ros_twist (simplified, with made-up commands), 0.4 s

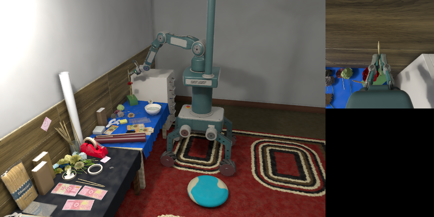R 741 -220 299, 92 3 -40, 4 -100 1, 3. Base. Camera -219 1880 1034, 26 -86 -44, -96 -27 -4

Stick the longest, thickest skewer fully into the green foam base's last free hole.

twist: {linear: {x: 0.003, y: 0.000, z: -0.054}, angular: {x: 0.00, y: 0.00, z: 0.00}}
gripper: {position: 0.000}
cmd_vel: {linear: {x: 0.000, y: 0.000}, angular: {z: 0.000}}
